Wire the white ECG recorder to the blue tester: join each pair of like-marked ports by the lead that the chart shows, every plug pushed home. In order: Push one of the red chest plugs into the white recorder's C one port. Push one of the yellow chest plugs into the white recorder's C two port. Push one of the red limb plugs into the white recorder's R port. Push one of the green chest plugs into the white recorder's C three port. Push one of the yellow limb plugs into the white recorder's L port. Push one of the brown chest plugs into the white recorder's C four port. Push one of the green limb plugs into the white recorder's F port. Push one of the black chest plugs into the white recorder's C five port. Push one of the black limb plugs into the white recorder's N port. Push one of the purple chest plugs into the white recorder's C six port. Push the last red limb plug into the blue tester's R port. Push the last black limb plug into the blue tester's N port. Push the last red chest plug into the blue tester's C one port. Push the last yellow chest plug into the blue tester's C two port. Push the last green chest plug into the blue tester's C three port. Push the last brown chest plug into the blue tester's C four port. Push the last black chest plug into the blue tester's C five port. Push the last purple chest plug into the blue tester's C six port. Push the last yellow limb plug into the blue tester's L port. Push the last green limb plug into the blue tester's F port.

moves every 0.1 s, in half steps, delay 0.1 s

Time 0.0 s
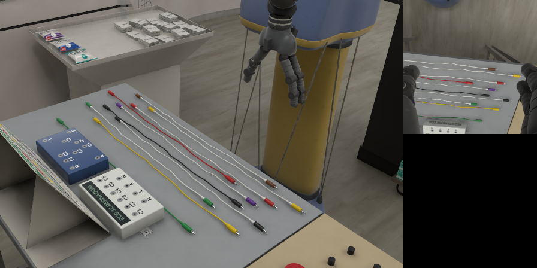C533 R557645542501600500568500427152t500408677i515590678m485590678e485526617

R502498502
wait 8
R502498500500498500500t500501500i500499500m500499500
R502498500500488500500t500509500i500491500m500491500
R502498502500476500500t500512500i500488500m500488500
R502498502500462500500t500511500i500489500m500489500
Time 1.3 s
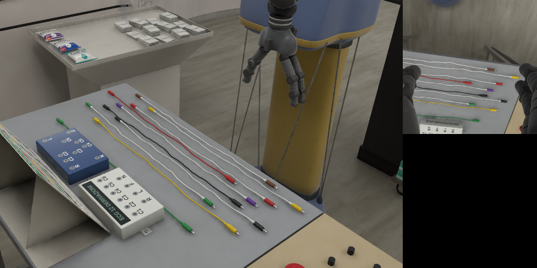C533 R557645542501600500575500433143t500416677i515582679m485582679e485525617

R502498502500448500500t500509499i500490499m500490499
R502498500500434500500t500507499i500489499m500489499e516474504
R502498500500428500500t500506500i500489500m500489500
R502496500500426502500t500506500i500488500m500488500
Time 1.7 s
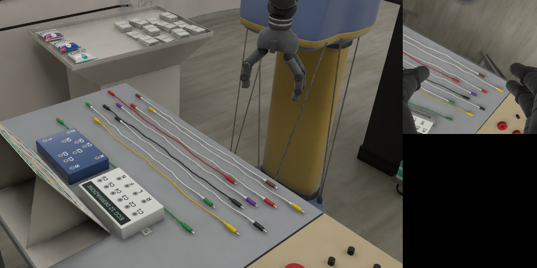C533 R557646542501600500596499473120t500426676i515568678m485568678e489520618

R502496502500424500500t500507500i500488500m500488500
R502496502500424500500t500508500i500488500m500488500e518470506
R502498502498424500500t500508500i500488500m500488500
R502498502498426500500t500509500i500488499m500488499e522470506
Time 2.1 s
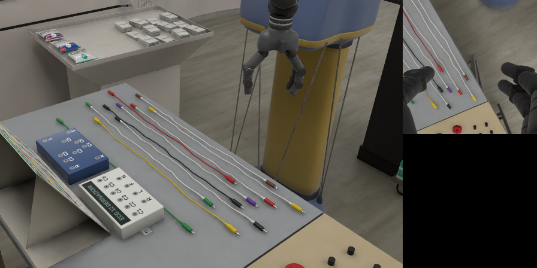C533 R557645542500600500596500529097t500435677i515555678m485555678e493513619

R502498502500426500500t500509500i500488494m500488494
R502496502500424500500t500509500i500488488m500488488
R502498500500424500500t500509500i500487484m500487484
R500498500500426500500t500510499i500489488m500489488e526472505
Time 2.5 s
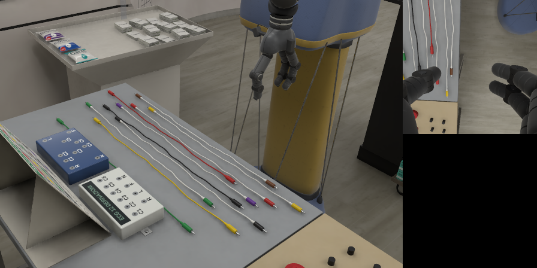C533 R557645542500600500566500575069t500446677i515538667m485538667e498507620

R502498502500426500500t500512492i500489493m500489493
R502496502500424500500t500512488i500490498m500490498
R502498502500424500500t500512483e527474507
R500498500500426500500t500511489i500495500m500495500
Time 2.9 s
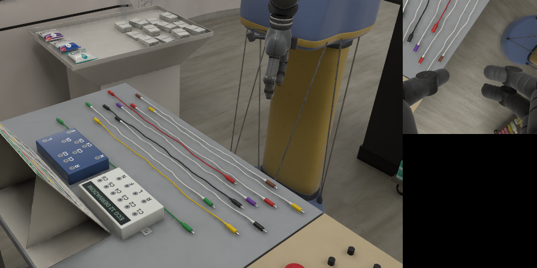C533 R557645542500600500516500599042t500461665i515526660m485526660e504500621

R502498500500426500500t500509494i500495500m500495500e504496500
R502496502500426500500t500507499
R500498502500432500500t500506500
R502498502500452500500t500505500e502498500
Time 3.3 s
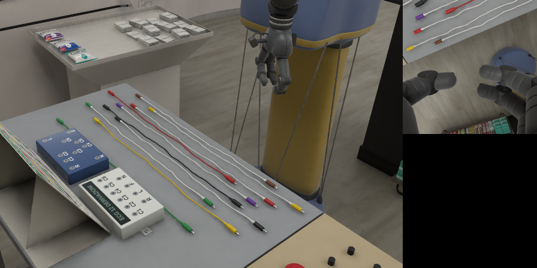C533 R557645542500600500463500593027t500471659i515521660m485521660e508497622

R502498502500472500500t500503499e486512499
R500498502500482500500t500506497i500496498m500496498e482514498
R502498502500484500500t500501500i500499500m500499500
Rt500505498i500496498m500496498e490508497
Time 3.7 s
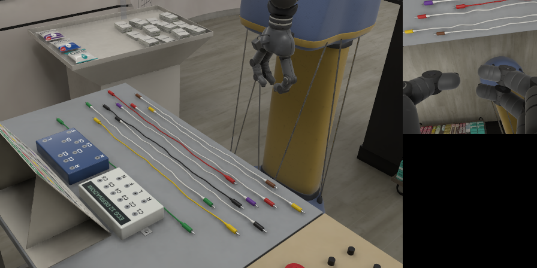C533 R557645542500600500447500585020t500477657i515519659m485519659e506499622

Rt500501502i500502501m500502501
R502498502500500500500
hold
hold
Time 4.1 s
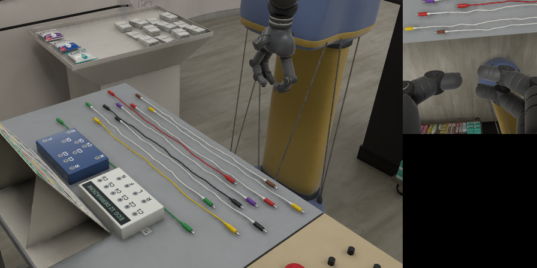C533 R557645542500600500446500584020t500478659i515520660m485520660e505499622

R502490500e498496500
R502480500e498486500
R502466500e498472500
R502454502e496462500
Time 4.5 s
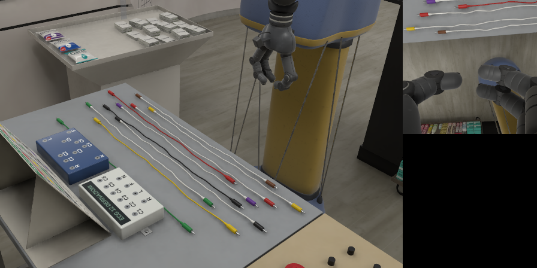C533 R557642542500600500446500584020t500478659i515520660m485520660e505496622

R502444502e496454502
R502448502e498456502
R502454502e498460500
R502458502e498462498
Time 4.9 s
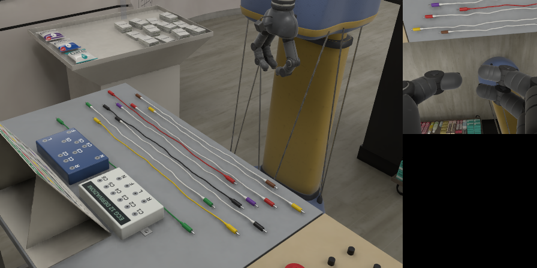C533 R557631542500600500446500584020t500478659i515520660m485520660e505486622

R502456502e496462498
R502456502e496462498
R502456502e498460498
R502454502e498460498
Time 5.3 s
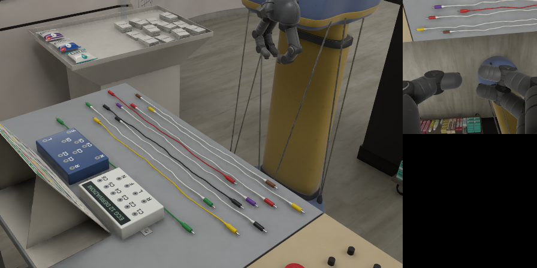C533 R557622542500600500446500584020t500478659i515520660m485520660e505477622

R502454502e498460498
R502456500e498460498
R502456500e498460498
R502456502e498462498
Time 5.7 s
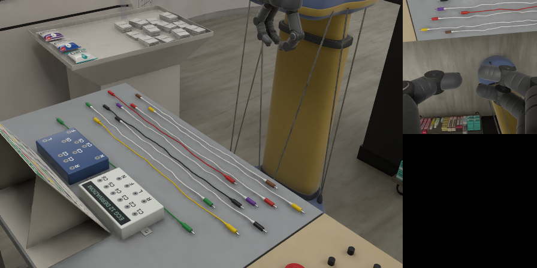C533 R557613542500600500446500584020t500478659i515520660m485520660e505467622

R502462502e496464498
R502474502e497474494
hold
hold
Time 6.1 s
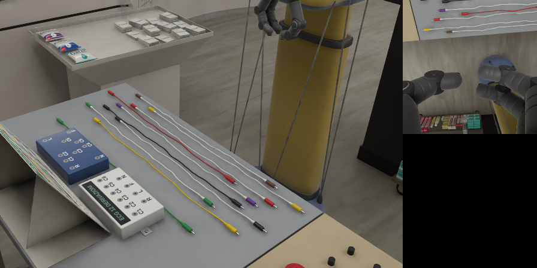C533 R557607542500600500446500584020t500478659i515520660m485520660e505461621

hold
hold
hold
hold
B503504501
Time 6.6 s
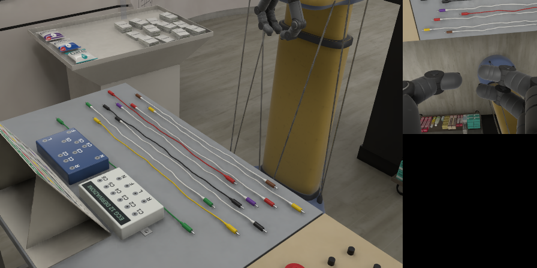C533 R557608542500600500446500584020t500478659i515520660m485520660e505461621

B509512502
B515521503
B521529505
B526537506
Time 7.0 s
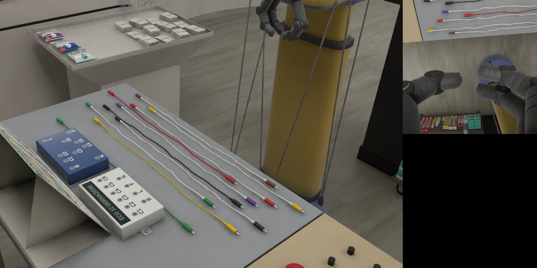C533 R559607535501600500446501584020t500478659i515520660m485520660e507462610

B531543507
B534548508
B538553509
B539555509
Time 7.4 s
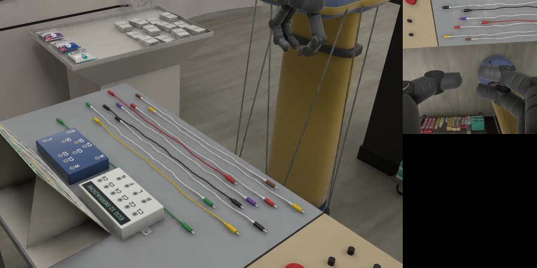C533 R566608510500600500444500583020t500478659i515520660m485520660e512462584

B540556510
B540556510
B539555509
B536551509
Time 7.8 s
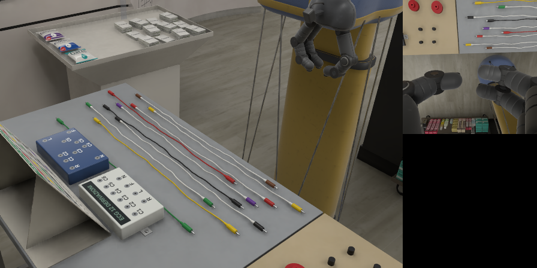C533 R575608480500600500442500581020t500478659i515520660m485520660e519461553

B533546508
B529540507
B524534506
B518526504
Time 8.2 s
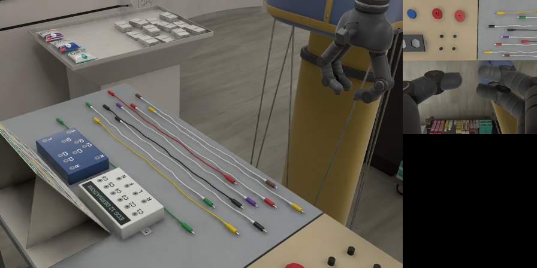C533 R583608456500600500440500580020t500478659i515520660m485520660e525461530

B512517503
B506508502
hold
hold
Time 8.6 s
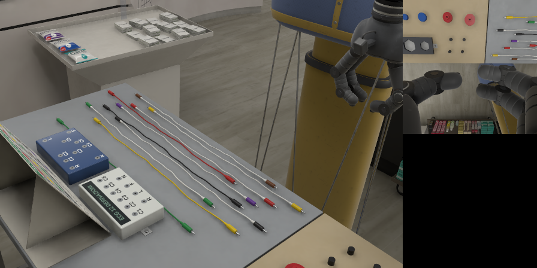C533 R586608449500600500439500579020t500478659i515520660m485520660e526461524

hold
hold
hold
hold
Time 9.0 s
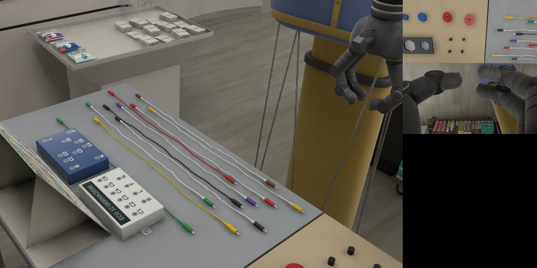C533 R586607449500600500439500579020t500478659i515520660m485520660e527461524

hold
hold
R480520516t500502500i500498500m500498500
R455548530t500503498i500498499m500498499
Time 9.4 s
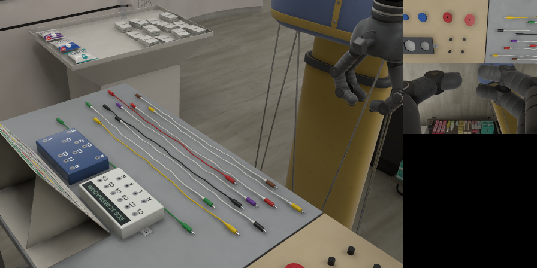C533 R586608449500600500439500579020t500478659i515520660m485520660e525462524

R431576544t500501500i500499500m500499500
R417592550t500503498i500498499m500498499
R412600554t500506497i500496498m500496498e430548501
R414598556t500499500i500500501m500500501e436548502
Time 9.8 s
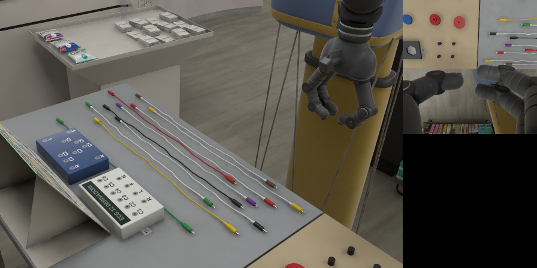C533 R570625458500600500439500579016t500480658i515519660m485519660e512471524

R414596558t500498502i500501501m500501501e433552504
R416596556t500497502e433558504
R417596552e435562506
R417598552e437564506
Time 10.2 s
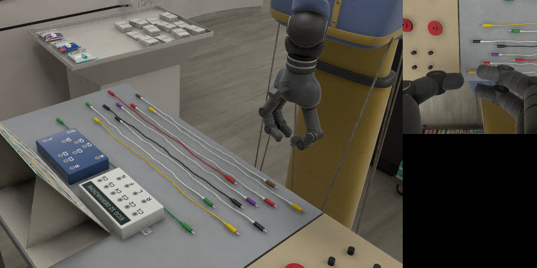C533 R552647470501600500439500579016t500480659i515518660m485518660e498482525

R417596552
R419592550
R419594552
R421592550
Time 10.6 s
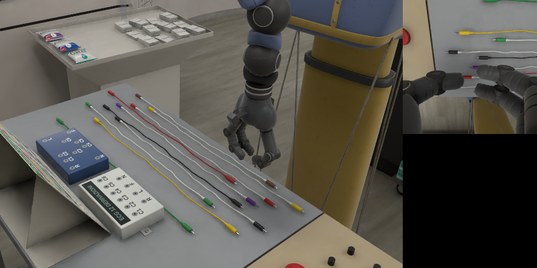C533 R534668481501600500439500579016t500480658i515519660m485519660e484496528

R425586547e418594534
R436576542e398612554
R451556531e410600557
R470534521e442574542
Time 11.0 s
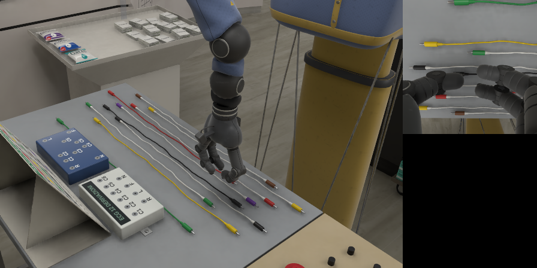C533 R518686491501600500439500580016t500480658i515519660m485519660e466516538

R491514509e470540523
Re491516505
hold
hold
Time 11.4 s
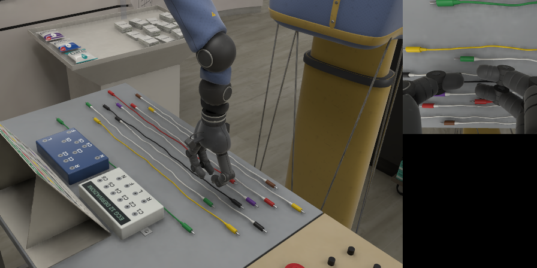C533 R516689492501600500439500579016t500480658i515519660m485519660e462520541

hold
hold
R500496500
R502494498
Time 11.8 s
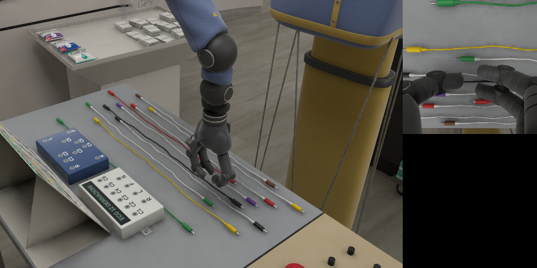C533 R515689492500600500439500580016t500480658i515519660m485519660e462520541

hold
hold
hold
hold
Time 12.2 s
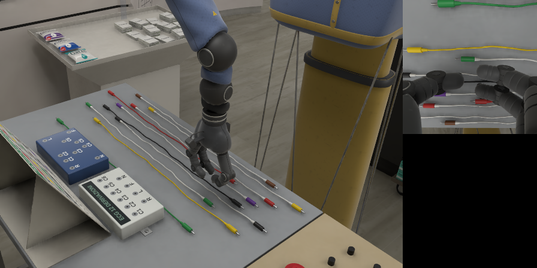C533 R515688492500600500439500580016t500480658i515519660m485519660e462520541

R499518508507496495500e476540520
R496542516512494485500e458578536
R494560522516494479500e454606544
R494562520516492479500e462614540
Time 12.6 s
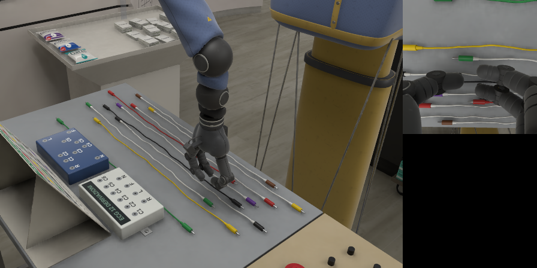C533 R515694494507600505437500578016t500480658i515519660m485519660e456533547

R498554516511494487500e475604532
R501540506505498494500e486582523
R506532503e492564517
R504524500e497544510
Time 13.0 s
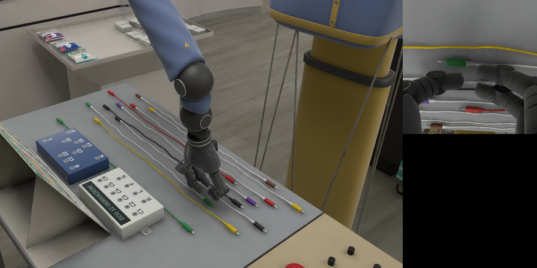C533 R514705497515598513435500576016t500480658i515519660m485519660e452551552

R504514500e499530506
hold
hold
hold
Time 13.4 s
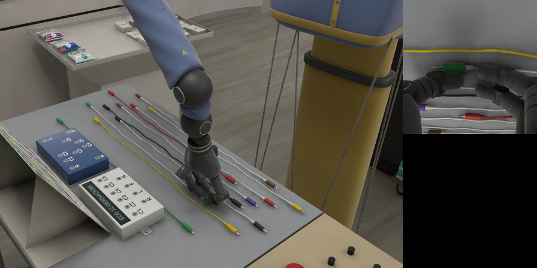C533 R514708497515598513435500576016t500480658i515518659m485519660e452554553

R502504500i500501502
R502506500i500501503
hold
Ri500501504
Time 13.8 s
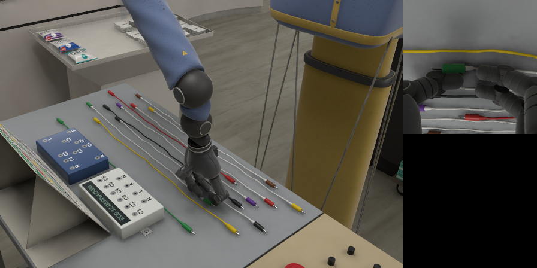C533 R514708497515598513435500576016t500480658i515518658m485519660e452554553

hold
hold
R504496496i500502505
R509488493
R520490482i500502504
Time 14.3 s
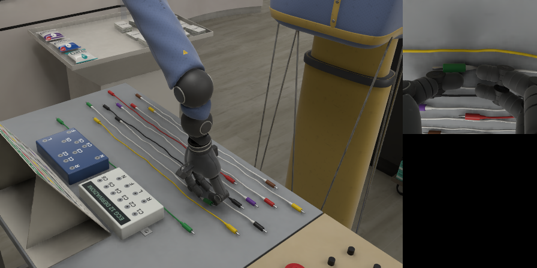C533 R514707496515598512435500576016t500480658i515519662m485519660e452553553

R529494471i500501502
R536496463
R538496462i500499500
R534492465i500499499
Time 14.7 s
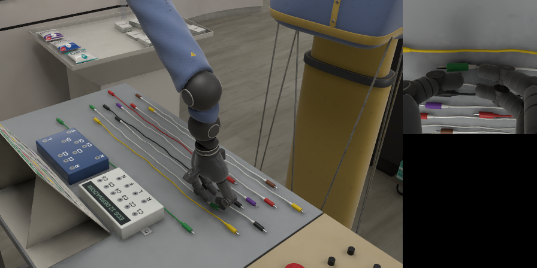C533 R521706489515598513435500576017t500480658i515520663m485519660e457554547

R529484471i500499498
R515468485i500499498
R504458498i500499498
R500468504
